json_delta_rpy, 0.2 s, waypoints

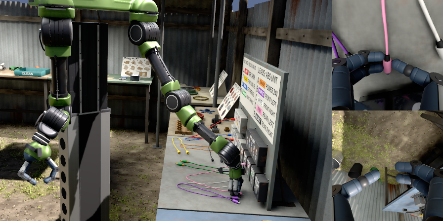R 369 -419 194, 26 -4 -97, 17 99 0, 24, tips 0 -21 130, 12 20 130, -12 20 130. L 588 421 1, 14 6 -99, -33 94 1, 11, tips 0 15 129, 12 -14 130, -12 -13 131. Base. Camera 1520 -829 766, -74 63 -24, 64 77 5

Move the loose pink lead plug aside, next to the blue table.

{"right": {"position": {"x": 0.2, "y": 0.0, "z": 0.0}, "thumb": {"thumb_x": 0.0, "thumb_y": -0.8, "thumb_z": -0.3}, "index": {"index_x": 0.0, "index_y": 0.3, "index_z": -0.3}, "middle": {"middle_x": 0.0, "middle_y": -0.1, "middle_z": -0.1}}, "left": {"position": {"x": -0.1, "y": 0.0, "z": -0.7}, "grip": 0.00, "thumb": {"thumb_x": 0.0, "thumb_y": -5.0, "thumb_z": 0.0}, "index": {"index_x": 0.0, "index_y": 5.0, "index_z": 0.0}, "middle": {"middle_x": 0.0, "middle_y": 5.0, "middle_z": -1.0}}, "base": {"forward": 0.1, "left": 0.1, "turn_left": 0.0}}
